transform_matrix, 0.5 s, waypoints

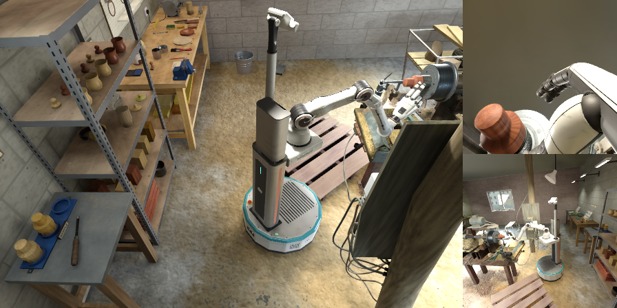R 805 -237 299, 96 16 24, -18 -31 93, 115, tips 21 -2 177, 34 135 178, 9 135 178, -14 57 94, -31 56 85. Base. Camera -958 -912 1387, 34 60 -72, 84 -55 -5
matrix: -0.226 -0.177 0.958 0.805 0.937 -0.310 0.164 -0.237 0.268 0.934 0.236 0.299; gripper: 0.115; thumb: 0.021 -0.002 0.177; index: 0.034 0.135 0.178; middle: 0.009 0.135 0.178; ring: -0.014 0.057 0.094; little: -0.031 0.056 0.085
base: 0.000 0.000 0.000

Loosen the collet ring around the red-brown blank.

matrix: -0.276 -0.222 0.935 0.873 0.930 -0.307 0.202 -0.225 0.243 0.925 0.291 0.300; little: -0.030 0.056 0.084
